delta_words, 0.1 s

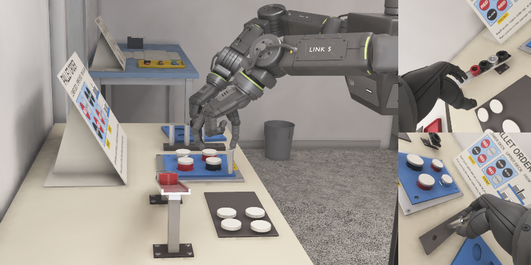R 21 401 1561, 0 100 0, -85 1 -52, 14, tips 12 21 104, 13 59 105, 5 36 62, -8 34 55, -18 33 50. L 45 310 1060, 0 100 0, 99 0 11, 49, tips 12 -8 105, 20 -70 105, 5 -70 105, -8 -34 55, -18 -33 50. Camera 476, 1 26 96, 100 -3 0

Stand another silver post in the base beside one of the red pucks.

R down 10 away 1 tipaway 0 close 4t500504500i499497500m500500500r500500500l500500500 L right 0 open 1t500500500i500500500m500500500r500500500l501500499
